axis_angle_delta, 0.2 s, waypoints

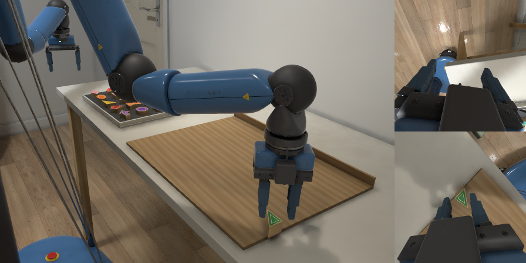R 212 -683 60, 0 0 -100, -67 75 0, 40. L 355 447 68, 0 0 -100, 87 -50 0, 94. Base. Camera -286 -997 462, 63 66 -41, 73 -68 2

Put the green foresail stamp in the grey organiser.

right position: 0.0 0.0 -1.4; rotation: -0.97 -0.23 0.12 0.1
left position: 0.0 0.0 0.0
base: 0.0 0.0 0.0
